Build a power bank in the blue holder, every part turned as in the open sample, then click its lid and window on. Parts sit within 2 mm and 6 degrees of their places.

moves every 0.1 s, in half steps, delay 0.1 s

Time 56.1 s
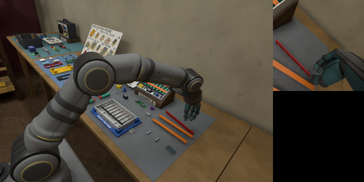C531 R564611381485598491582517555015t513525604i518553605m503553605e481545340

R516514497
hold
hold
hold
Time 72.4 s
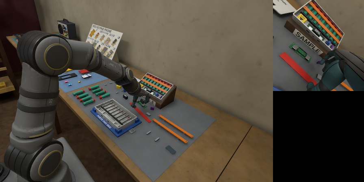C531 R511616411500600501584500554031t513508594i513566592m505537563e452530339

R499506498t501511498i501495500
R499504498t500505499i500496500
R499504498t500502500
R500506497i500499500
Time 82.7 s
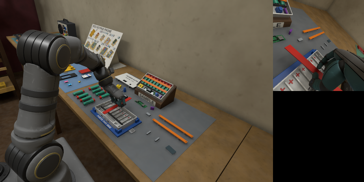C531 R484612401505600508576501435006t515526590i516550592m505538554e451531340

hold
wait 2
R502500499500500500500
hold
R502504499503500500500
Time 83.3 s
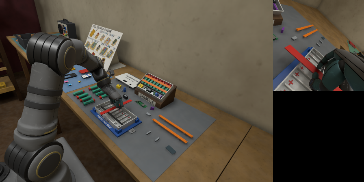C531 R483613401510599505569496428006t515526590i516550592m505538554e452533345

R500514497510498502500
R502520496511498504500
R502522496
R502520499
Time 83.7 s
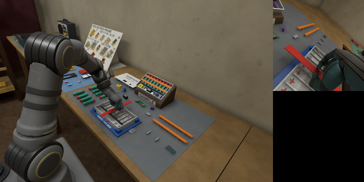C531 R483616400509599509570500428006t515526590i516550592m505538554e452533344

R502516499
R500512500
hold
R502504499
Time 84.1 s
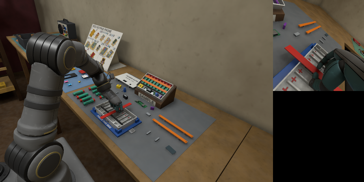C531 R483619400509599510570501429006t515525590i516550591m505538554e452533345

R502502499
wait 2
Rt500502500i500498499
Rt500500499i500499500
Rt500499500i500501500
Rt500498500i500502500
Rt500497500i500503500
Rt500497500i500504500
Rt499497500i499506500m500499504
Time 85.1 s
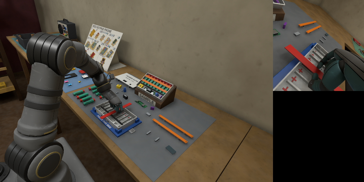C531 R483619400509599510570501429009t515523590i515552591m505538554e452533345

Rm500499506
Ri499504500m500499506
Rm500500505
R502498499
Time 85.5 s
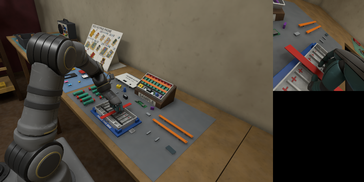C531 R483619400509599510570501429014t514520590i514558591m505536560e452533345

R502494499
R502488499
R501480502
R501474502
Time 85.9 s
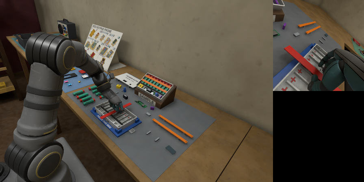C531 R483618400509599510570501429014t514520590i514558591m505537562e452533345

R500468500
R502470499
hold
hold
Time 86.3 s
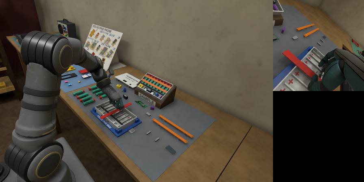C531 R483612400509599510570501429014t514520590i514558591m505537562e451532342

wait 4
R503498497
hold
hold
R503500500
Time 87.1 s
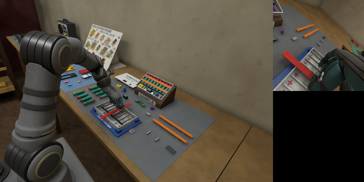C531 R483612400509599510570501429014t514520590i514558591m505537562e451532342

hold
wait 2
Rt500498504i499503505m500500504
Rt500490511i500513512m499504519
Rt501478514i501524513m498524537
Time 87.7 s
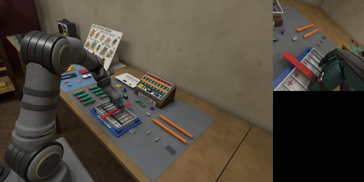C531 R484612400509599510570501429017t514519592i514560594m505536564e451532342

Rt500474509i504523508m499544537
Rt499479503i502515502m499544524
Rt498489499i503507499m500533507
Rt498495499m500517500
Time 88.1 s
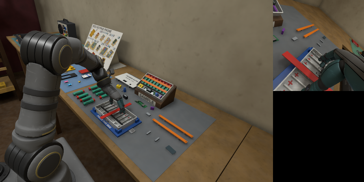C531 R484612400509599510570501429081t514491604i516587605m503582606e451532342

hold
hold
hold
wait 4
R503492500506486508500t500504501i500496501m500495500
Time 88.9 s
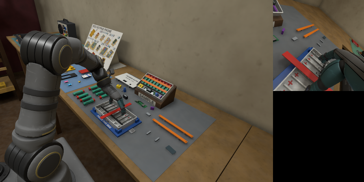C531 R484612400509599510570501429081t512490603i518589604m504590605e451532342

R504486502510470518500t500509501i500490501m500489500
R508480504509448524500t500512501i500488500m500487500
R509480508505432525500t500513500i500489499m500487500
R510484512501418523500t500511500i500489500m500487500
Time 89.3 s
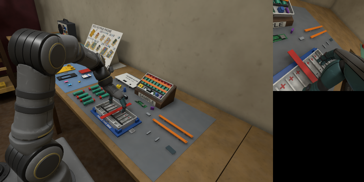C531 R484610401494599515585513450062t513502605i518576605m504577605e448529335

R510486515496414519500t500512500i500487500m500488500
R509488516493410516500t500513500i500487500m500488500
R507490518492410512500t500512500i500488500m500488500
R507492518494410508500t500510500i500495500m500495500
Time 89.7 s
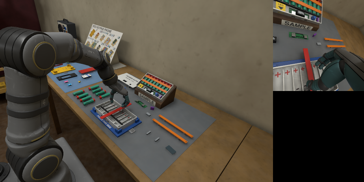C531 R485607404478597503597522499033t513516605i518561605m504562605e447528330

R506494516494410505500t500503500i500496500m500495500
R506494516495408504500t500503500
R504494517497408503500t501508498i500493499m500496499
R504496517498408501500t500502500i500499500m500499500
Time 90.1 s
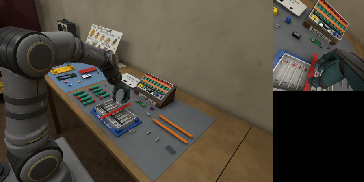C531 R485606406478597487583526550022t513522604i518556605m504557605e447527329

R504496517500408500500t501508498i500495499m500497499
R504498517498408501500t500498501i500503501m500501501
R504498517494408502500
R503500519488410505500
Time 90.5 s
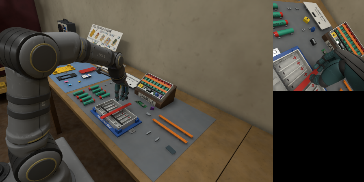C531 R486606409488596476544527586019t513524604i518556605m504556605e450528330

R503502519483410504500i500501500
R502504521477412504500
R501504520472414500500e561532551
R501506520465416496500
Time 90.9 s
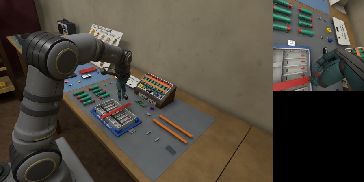C531 R487606412501593463500537593022t513523605i518557606m504557606e456531336

R501508520461420491500
R500510521457422484500
R497514521454428476500
R497518521448442466500
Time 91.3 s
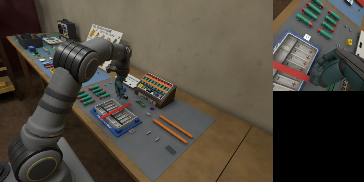C531 R487608416533578447459562566022t513523605i518557605m504557606e465540350

R500524521447456459500
R501528520451476458500
R502528514461488463500
R499518508474498475500
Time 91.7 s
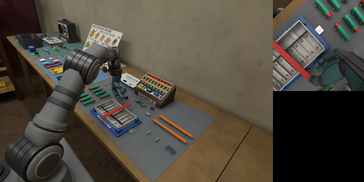C531 R488611419558552438464585538022t513523605i518557605m504557606e463548362

R500508503
hold
hold
R509506489
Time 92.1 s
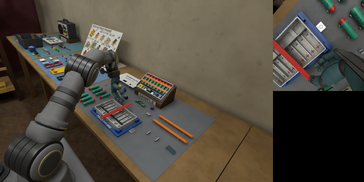C531 R488612419563542434471591530022t513523605i518557605m504557606e460554368

R516512481
R521514475500500500500
R521514475
R520512478
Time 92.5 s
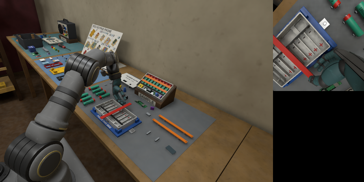C531 R491614416563542434471591530022t513523605i518557605m504557606e461552366

R519510482
R514508486
R511506488
hold
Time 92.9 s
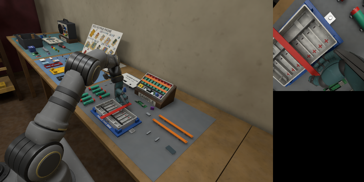C531 R493616413563542434471591530022t513523605i518557605m504557606e463550364

hold
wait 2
Rt500506500i500494500m500494500
hold
Rt500506500i500494500m500494500
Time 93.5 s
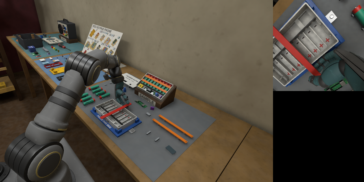C531 R494616413563542434471591530020t513523605i518556606m504556606e463550364

Rt500506500i500494500m500494500
Rt500505500i500494500m500494500
Rt500506500i500494500m500494500
Rt500506499i500494499m500494499
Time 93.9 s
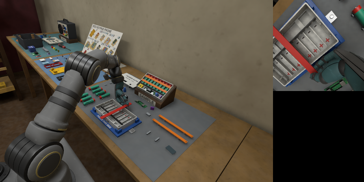C531 R494616413563542434471591530005t513531605i518548606m504548606e463550364

Rt500504499i500497499m500499499
Rt500508497i499495498m500498498
Rt501510496
Rt501510496i499493497m500496498
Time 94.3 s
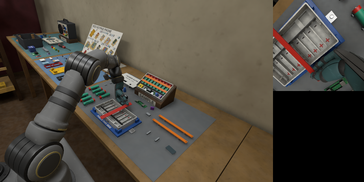C531 R494616413563542434471591530000t513533605i518545606m504546605e463550364

hold
Rt501509497
hold
hold
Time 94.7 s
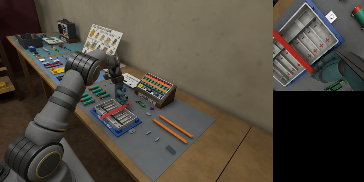C531 R494616413563542434471591530000t513533605i517545605m503545605e463550364

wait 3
R502496499
R502492499
R502486499
R502480499
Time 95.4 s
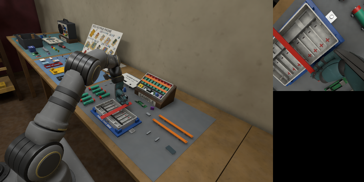C531 R494615413563542434471591530000t513533605i517545605m503545605e463550364

R502474499
R502468499
R502472499
R500482500
